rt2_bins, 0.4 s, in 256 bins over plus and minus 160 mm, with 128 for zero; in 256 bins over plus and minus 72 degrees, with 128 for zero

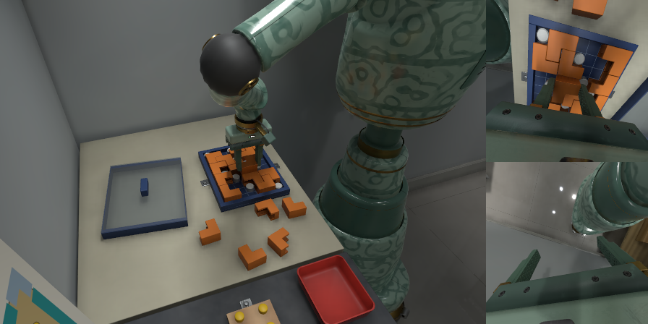R 131 -282 784, -26 4 -96, 3 100 3, 110. L 242 323 808, 0 0 -100, 52 85 0, 45. Base. Camera -202 898 1410, 48 -60 -64, -78 -63 0

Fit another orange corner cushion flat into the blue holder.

0 128 128 128 128 128 128 0 128 128 113 128 128 128 154 128 128 128
